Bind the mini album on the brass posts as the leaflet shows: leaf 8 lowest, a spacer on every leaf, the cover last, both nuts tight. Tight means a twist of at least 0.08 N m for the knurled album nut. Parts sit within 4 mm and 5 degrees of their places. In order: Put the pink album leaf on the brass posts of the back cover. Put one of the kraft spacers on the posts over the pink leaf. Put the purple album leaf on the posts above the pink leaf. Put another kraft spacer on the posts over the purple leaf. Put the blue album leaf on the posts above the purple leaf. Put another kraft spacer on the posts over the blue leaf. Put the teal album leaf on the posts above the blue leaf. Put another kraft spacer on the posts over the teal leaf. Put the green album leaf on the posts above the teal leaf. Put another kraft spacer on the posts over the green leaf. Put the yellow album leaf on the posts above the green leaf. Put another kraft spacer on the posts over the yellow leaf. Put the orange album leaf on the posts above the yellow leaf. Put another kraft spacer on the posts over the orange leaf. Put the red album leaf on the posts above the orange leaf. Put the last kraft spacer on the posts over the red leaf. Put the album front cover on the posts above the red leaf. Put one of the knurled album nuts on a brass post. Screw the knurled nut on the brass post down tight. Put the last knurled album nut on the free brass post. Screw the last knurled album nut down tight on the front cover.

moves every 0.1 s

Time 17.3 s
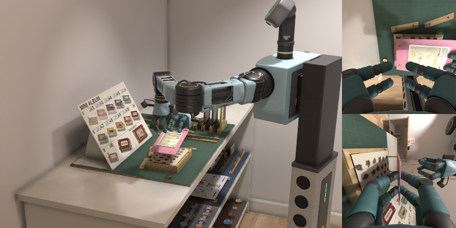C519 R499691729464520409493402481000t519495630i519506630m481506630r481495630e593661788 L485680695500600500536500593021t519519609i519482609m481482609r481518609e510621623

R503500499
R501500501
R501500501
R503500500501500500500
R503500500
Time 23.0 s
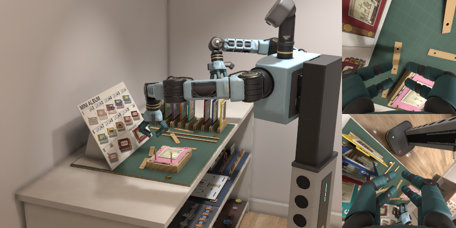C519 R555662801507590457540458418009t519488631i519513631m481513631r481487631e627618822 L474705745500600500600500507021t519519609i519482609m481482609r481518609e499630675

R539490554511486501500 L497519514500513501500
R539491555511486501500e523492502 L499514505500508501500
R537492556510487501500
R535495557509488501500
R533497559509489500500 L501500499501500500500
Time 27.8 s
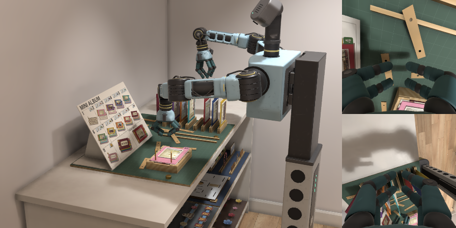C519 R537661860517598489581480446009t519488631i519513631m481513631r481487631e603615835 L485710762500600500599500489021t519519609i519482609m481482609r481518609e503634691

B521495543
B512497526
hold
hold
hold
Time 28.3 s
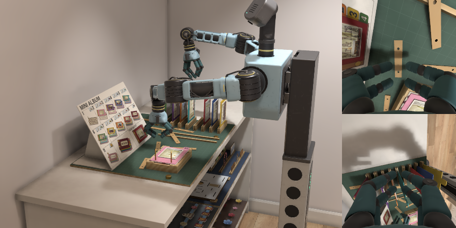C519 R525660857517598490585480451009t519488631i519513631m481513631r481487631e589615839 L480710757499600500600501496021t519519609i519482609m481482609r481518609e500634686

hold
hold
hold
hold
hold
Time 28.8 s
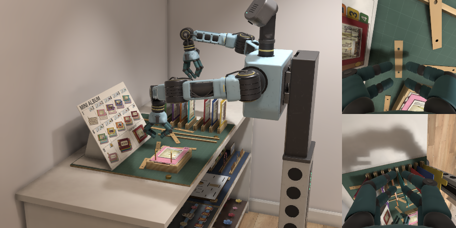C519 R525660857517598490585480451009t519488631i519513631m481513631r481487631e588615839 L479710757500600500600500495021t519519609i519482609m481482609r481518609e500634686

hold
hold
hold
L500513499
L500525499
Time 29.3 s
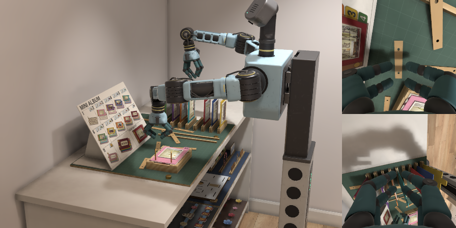C519 R525660857517598490585480451009t519488631i519513631m481513631r481487631e588615839 L479712757500600500600500496021t519519609i519482609m481482609r481518609e501634686

L500532499
L500530499
L500522498501500500500
L501515498
hold
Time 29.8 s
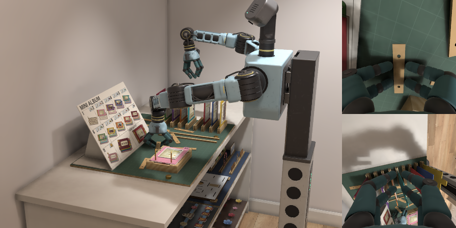C519 R525660857517598490585480451009t519488631i519513631m481513631r481487631e588615839 L479722757500600500600500495020t519518609i519482609m481482609r481518609e503640689

hold
hold
hold
Lt500496501i500505501m500504501r500496501
hold
Lt500495500i500505500m500505500r500495500
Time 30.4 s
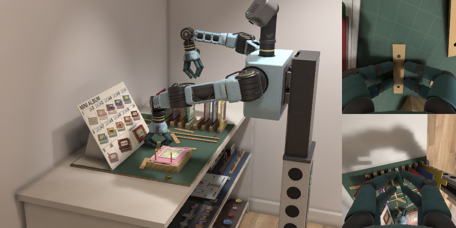C519 R525660857517598490585480451009t519488631i519513631m481513631r481487631e588615839 L479722757500600500600500495014t519515609i519485609m481484609r481516609e503641689

Lt500495500i500505500m500505500r500495500
Lt500499500i500505500m500505500r500495500
L500502498i500501500m500501500r500499500
Lt500498499i500504498m500503498r500497498
Lm500503498r500496498
Lt500497499i500504498
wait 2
L500498498
L500494498
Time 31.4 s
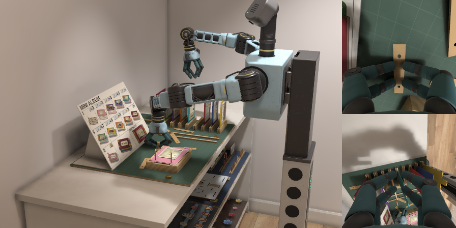C519 R525660857517598490585480451009t519488631i519513631m481513631r481487631e588615839 L479722757500600500600500495009t519513609i519487609m481487609r481513609e503640689

L500488498500499500500
L501481498500498500500
L502474492500494499500
L503470485501489498500
L504473473501483498500
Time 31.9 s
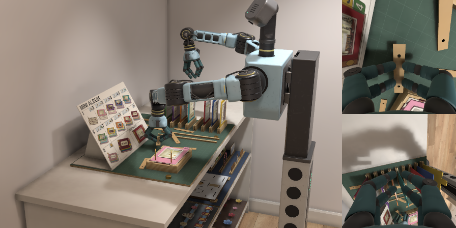C519 R525660858517598490585480451009t519488631i519513631m481513631r481487631e588615839 L479713754501600501600499504009t519513609i519487609m481487609r481513609e500636684

L505479464502479497500
L505484458502477497500
L506486456502477496500
L506487456501477496500
L506487456501477496500
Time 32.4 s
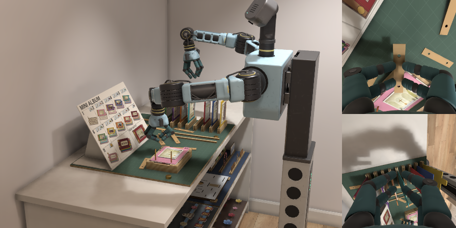C519 R525660857517598490585480451009t519488631i519513631m481513631r481487631e588615839 L481706737503600505593495536009t519513609i519487609m481487609r481513609e496631664

L506487456501477496500
L506487456501476496500
L506487456502476496500
L506487456502476496500
L506487456501477496500
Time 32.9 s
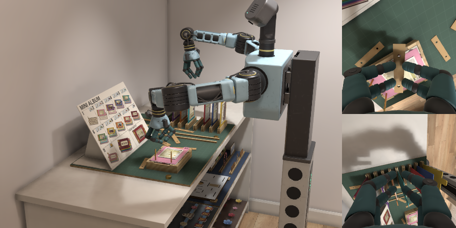C519 R525660857517598490585480451009t519488631i519513631m481513631r481487631e588615839 L483701719506599510575489565009t519513609i519487609m481487609r481513609e499628644

L505488456501477496500
L505488456501477496500
L505488457501477497500
L506488457501477497500
L506491460501478497500
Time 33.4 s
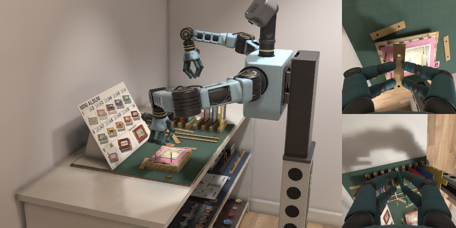C519 R525660857517598490585480451009t519488631i519513631m481513631r481487631e588615839 L485696701506599514549485586009t519513609i519487609m481487609r481513609e508626625

L505500471501482497500
L503508484501488498500
L501509494
L500505498
Le498497502
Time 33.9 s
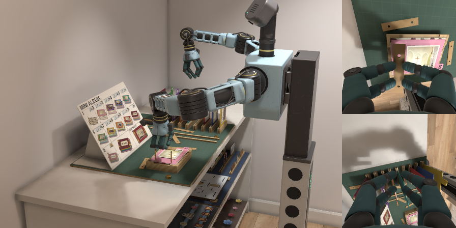C519 R525660857517598490585480451009t519488631i519513631m481513631r481487631e588615839 L486698696506599516536483592009t519513609i519487609m481487609r481513609e513627618

hold
hold
hold
hold
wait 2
L501501499
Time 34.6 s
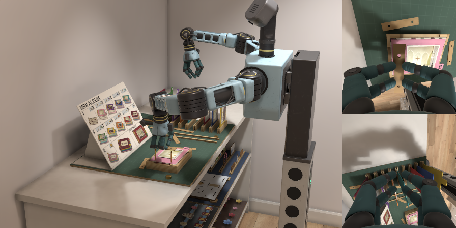C519 R525660857517598490585480451009t519488631i519513631m481513631r481487631e588615839 L486698696506599516536483592009t519513609i519487609m481487609r481513609e512626618

L501503499500499500500
L500505500
L500506500
L500506500
L500506500
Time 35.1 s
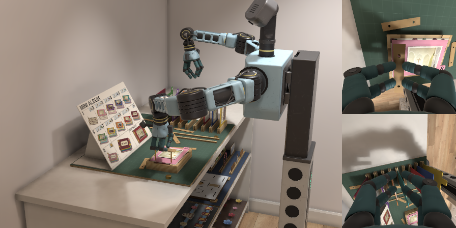C519 R525660857517598490585480451009t519488631i519513631m481513631r481487631e588615839 L485700696506599516535483592009t519513609i519487609m481487609r481513609e512626619

L501505500
L502504500
L502503499
L501503499
L500503498
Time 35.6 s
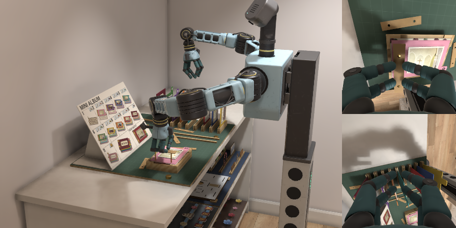C519 R525660857517598490585480451009t519488631i519513631m481513631r481487631e588615839 L486702696506599516535483592009t519513609i519487609m481487609r481513609e512627619

L499503498
L500503498
L501503498501500501500
L502502499
L501502500
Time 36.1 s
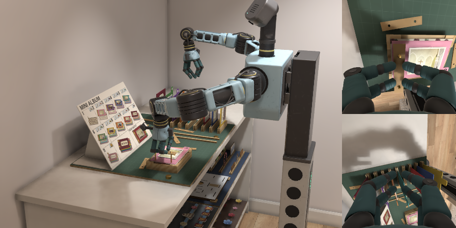C519 R525660857517598490585480451009t519488631i519513631m481513631r481487631e588615839 L486703696505599516535483592009t519513609i519487609m481487609r481513609e512627619

L500502500
L501502499
L502502499
hold
L501501499
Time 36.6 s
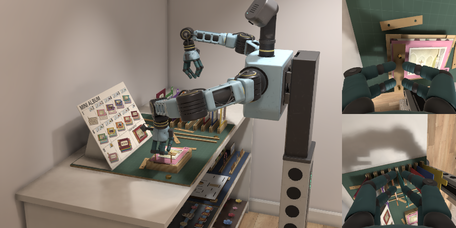C519 R525660857517598490585480451009t519488631i519513631m481513631r481487631e588615839 L486704696505598516535483592009t519513609i519487609m481487609r481513609e512628619

hold
L500500499
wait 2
L500507499497500501500
L501513499493500502500
L501518499491500503500
L501519499491500504500
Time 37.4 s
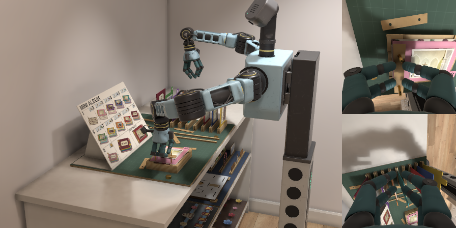C519 R525660857517598490585480451009t519488631i519513631m481513631r481487631e588615839 L486707696504599510535489593009t519513609i519487609m481487609r481513609e510629622

L501518499491500504500
L501516499492500503500t500498498i500503498m500502499r500497498
L501510499t500499499i500501499m500501499r500499499
Lt500501500i500499500m500499500r500501500
Lt500504500i500496500m500497500r500504500
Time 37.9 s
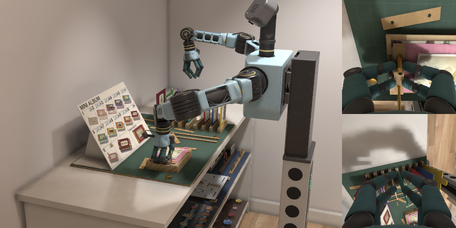C519 R525660857517598490585480451009t519488631i519513631m481513631r481487631e588615839 L486713696500600501536499593010t519513609i519487609m481487609r481513609e507630627

L501501499t500506500i500495500m500495500r500506500
Li500495500
Lr500503500
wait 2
Lt500500501
Lr500501501
hold
L500498499
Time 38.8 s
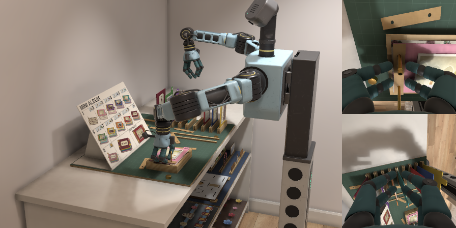C519 R525660857517598490585480451009t519488631i519513631m481513631r481487631e588615839 L486713696500600501536499593021t519519609i519482609m481482609r481519609e507630627

L500487499
L501472499r500499500
L501454499
L501443500t500500499e503479493
L501439500499500500500
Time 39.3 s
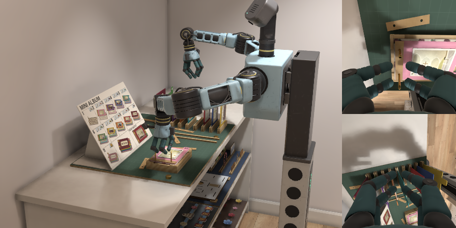C519 R525660857517598490585480451009t519488631i519513631m481513631r481487631e588615839 L485700696499600501536499593021t519519610i519482609m481482609r481518609e508626624

L501441500
L500451499
L500463499
L500478499
hold
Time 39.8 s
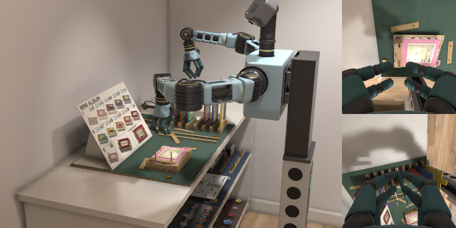C519 R525660857517598490585480451009t519488631i519513631m481513631r481487631e588615839 L485681696499600500536500593021t519519609i519482609m481482609r481518609e509620623

hold
L501499499
hold
hold
L501511499
L501524499
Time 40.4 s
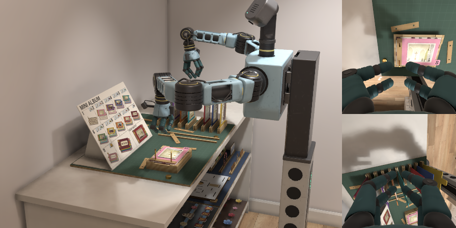C519 R525660857517598490585480451009t519488631i519513631m481513631r481487631e588615839 L485682695500600500536500593021t519519609i519482609m481482609r481518609e509620623

L501536499
L501540499500501500500
L502536499
L502528499
L502517499
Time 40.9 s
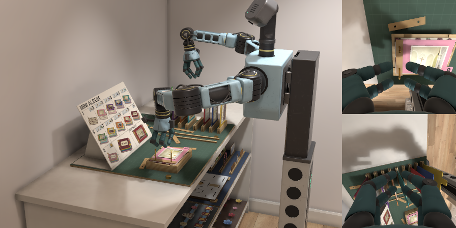C519 R525660857517598490585480451009t519488631i519513631m481513631r481487631e588615839 L486697695500600499536500593021t519519609i519482609m481482609r481518609e508625624

hold
hold
hold
hold
R501498499 L501498499e499496501
R501494499e498495499 L501494499e499491502
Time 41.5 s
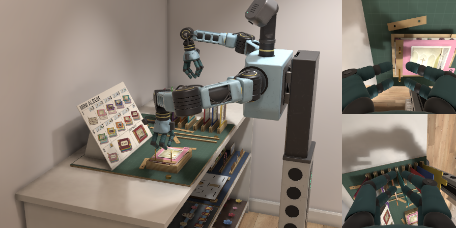C519 R525660857517598490585480451009t519488631i519513631m481513631r481487631e588615839 L486698695500600500536500593021t519519609i519482609m481482609r481518609e508625624

R501487499e498488499 L501487499e499486502
R501480499e498482499 L501480499e499481501
R501473499e497477499 L501473499e499477501
R501470499e497475499 L501471499e499475501
R501470499e497473499 L500470499e499474501
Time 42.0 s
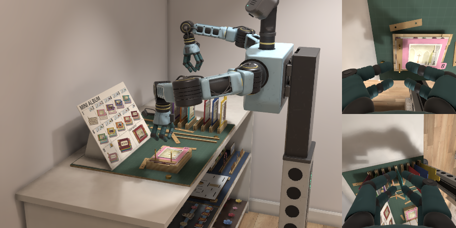C519 R525650857517598490585480451009t519488631i519513631m481513631r481487631e588608838 L486688695500600500536500593021t519519609i519482609m481482609r481518609e508617624

R501472499e498473499 L500472499e499474501
R501473499e498474499 L500473500e499474501
R501475499e498476499 L501475500e499476501
R501477499e498478500 L501478500e499478502
R501475499e498476500 L501476499e499476501
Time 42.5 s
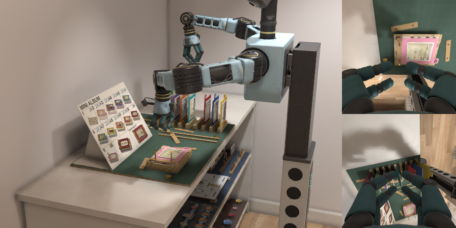C519 R525639857517598490585480451009t519488631i519513631m481513631r481487631e588597838 L486677695500600500536500593021t519519609i519482609m481482609r481518609e508606624

R502474499e498473500 L501474499e499473501
R502471499e498471499 L501471499e500472501
R501475499e498475499 L501475499e499476501
R501475499e497476499 L501475499e499476501
R501476499e497477500 L501477499e499476501
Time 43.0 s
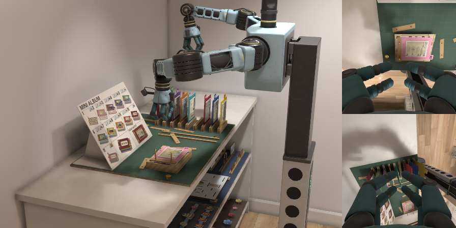C519 R525629857517598490585480451009t519488631i519513631m481513631r481487631e588586838 L486666695500600500536500593021t519519609i519482609m481482609r481518609e508596624

R501474499e498475500 L501475499e499474501
R501473499e498473500 L501474499e499473501
R501474499e498472500 L501475499e499473502
R501479499e498475500 L501479499e498475502
R501486499e497484500 L501486499e497483501
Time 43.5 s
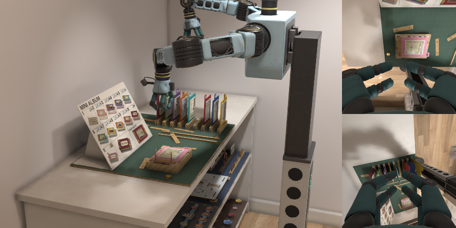C519 R525618857517598490585480451009t519488631i519513631m481513631r481487631e588575839 L486656695500600500536500593021t519519609i519482609m481482609r481518609e508584624

Re499492499
hold
L501498500
hold
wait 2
R497509494500499500500 L501510499
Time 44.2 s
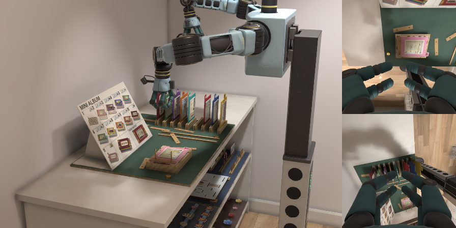C519 R525618857517598490585480451009t519488631i519513631m481513631r481487631e588573839 L486655695500600500536500593021t519519609i519482609m481482609r481518609e508582624

R491520489500498500500 L501521499
R484532483500497500500 L501535499
R479541479500496500500 L500543500
R476546476500496501500 L500547499
R475548475500496501500 L501544500
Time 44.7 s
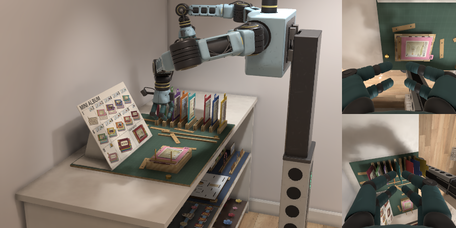C519 R518631851519598491587479455009t519488631i519513631m481513631r481487631e582577837 L485670696500600499536500593021t519519609i519482609m481482609r481518609e506587627

R475548474500496501500 L502535499501499500500
R476549474500495501500 L502525499
R476549474500495501500 L501514499
R476549474500495501500
R477547476500496501500
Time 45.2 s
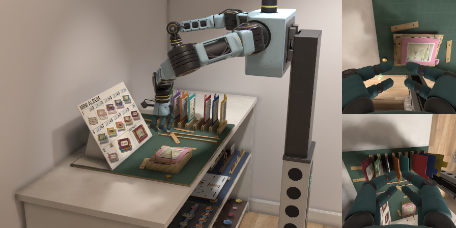C519 R507652840519598492590479461009t519488631i519513631m481513631r481487631e571585831 L486680696501600500536500593021t519519609i519482609m481482609r481518609e506591630

R480543479501496501500
R487535486
R493527492501498502500
R498516497
hold
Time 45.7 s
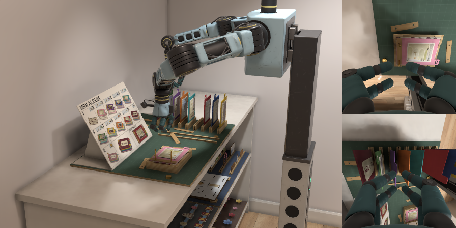C519 R501667835519598493591480465009t519488631i519513631m481513631r481487631e564592825 L485680696500600500536500593021t519519609i519482609m481482609r481518609e506591629

hold
R502499500500500500500
hold
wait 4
R502499500
hold
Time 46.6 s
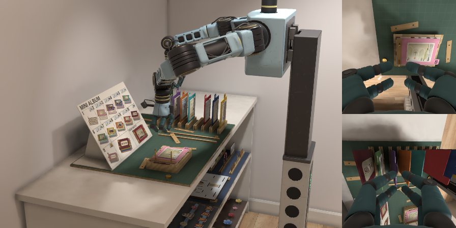C519 R501667835518598493591480465009t519488631i519513631m481513631r481487631e564593825 L485680696500600500536500593021t519519609i519482609m481482609r481518609e506591629

hold
hold
R502509500
R502519500
R502526499
R502526499
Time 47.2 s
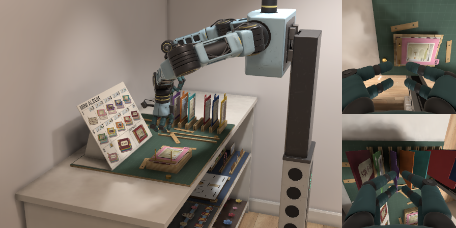C519 R501674835519598493591480465009t519488631i519513631m481513631r481487631e562595823 L485680696500600500536500593021t519519609i519482609m481482609r481518609e506591629

R501523499
R502518500
R502511500
hold
R502501499
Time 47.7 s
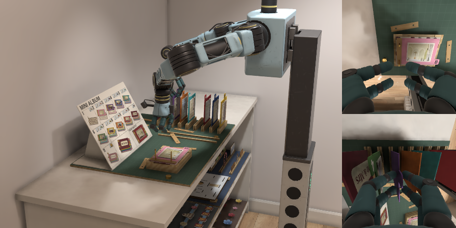C519 R501680835519598493591480465009t519488631i519513631m481513631r481487631e560599820 L485680696500600500536500593021t519519609i519482609m481482609r481518609e506591629

Rt500504500i500495500m500495500r500504500
hold
Ri500495500m500495500
Rt500504500i500495500m500495500r500504500
Rt500499500i500495500m500495500r500504500
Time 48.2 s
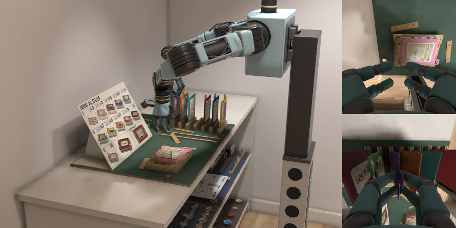C519 R501680835519598493591480465000t519492631i519508631m481508632r481491631e560599820 L485680696500600500536500593021t519519609i519482609m481482609r481518609e506591629

Rt500499500i500499500m500499500r500499500
Rt500510495i500485492m500485492r500514493
Rt500521489i500472481m500472481r500529482
Rt500526483i500464471m500464470r500537471
Rt500524485m500465472r500536473
Rm500465471r500535473
Rr500534474
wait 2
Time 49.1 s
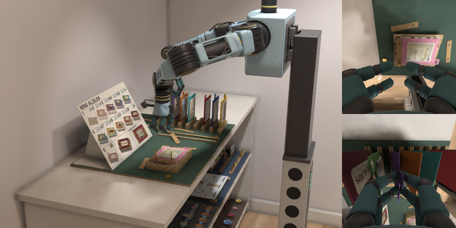C519 R501680835518598493591480465000t519494629i519505630m481505630r481494630e561599820 L485680696500600500536500593021t519519609i519482609m481482609r481518609e506591629

R502494499502500506500
R503489499505500512500
R504481499506500515500
R504475497504500514500e531480527
R501471492502501509500e518481516
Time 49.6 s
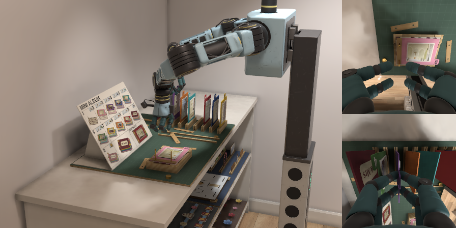C519 R501675835504600499593496464000t519494629i519505630m481505630r481494630e571594830 L486680696500600500536500593021t519519609i519482609m481482609r481518609e506591629

R496470484499502504500 L501500499
R488476467496504500500
R482484452493506497500
R480491441491508496500
R481495437489510495500
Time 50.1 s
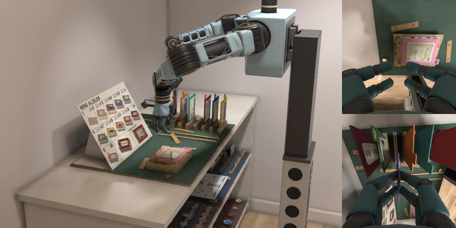C519 R496666821503600493591495458000t519494629i519505630m481505630r481493630e568590829 L485680696500600500536500593021t519519609i519482609m481482609r481518609e506591629

R486497439487512495500
R491499442485514494500
R497501449484515493500
R501502455483515493500
R504503460483515493500
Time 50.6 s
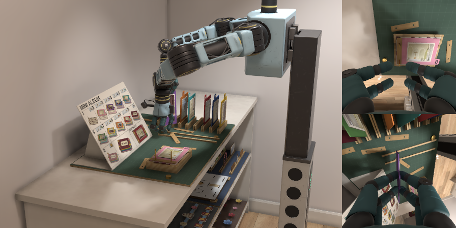C519 R491666797508596472580477444000t519494629i519505630m481505630r481493630e561594822 L486680695500600500536500593021t519519609i519482609m481482609r481518609e506591629

R506503463483515493500
R507504466483515493500
R508505467483516493500
R509505468483516493500
R509505468483516493500
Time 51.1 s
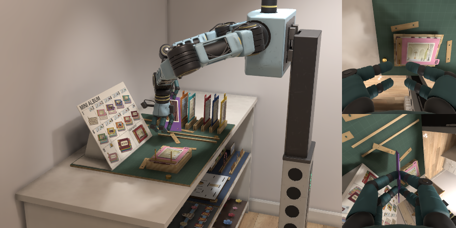C519 R493668781508585448562455436000t519494629i519505630m481505630r481493630e562600821 L486680695500600500536500593021t519519609i519482609m481482609r481518609e506591629

R509505469483515493500
R509505469483515493500
R509506469483516493500
R509507468483516493500
R508508469483516493500
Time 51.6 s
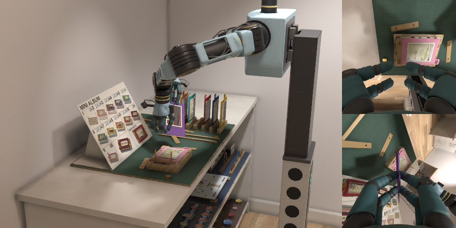C519 R496670766502569428542433438000t519494629i519505630m481505630r481493630e567608821 L486680695500600500536500593021t519519609i519482609m481482609r481518609e506591629

R507508469483516493500
R507509470483516493500m500465473r500535473
R507510469483516493500
R507511469483516493500
R506511469483516493500
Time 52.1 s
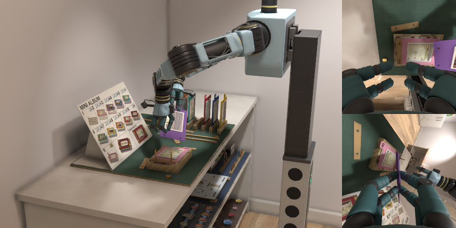C519 R498674753490549414520416450000t519494629i519505630m481505630r481494630e572617820 L486680695500600500536500593021t519519609i519482609m481482609r481518609e506591629

R506512470483515493500
R505512470483516493500
R506514470483516493500
R505514469484516493500
R503519470485514494500
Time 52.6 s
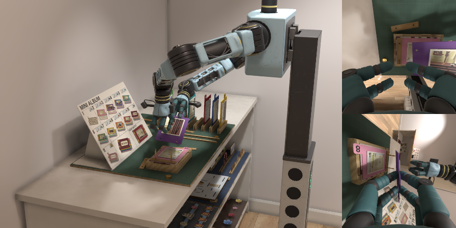C519 R499679739474529408501405470000t519494629i519505630m481505630r481494630e578628813 L486680695500600500536500593021t519519609i519482609m481482609r481518609e506591629

R500523471488512495500
R499522477491509497500t500522486m500465472
R499517484495506498500
R499510492
hold
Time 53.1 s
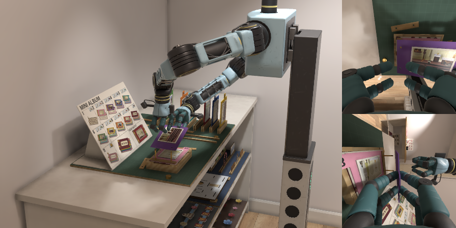C519 R498686730464519408493402483000t519494629i519505630m481505630r481494630e580636803 L485680695500600500536500593021t519519609i519482609m481482609r481518609e506591629

hold
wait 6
R501499501
hold
hold
R501502501499500500500
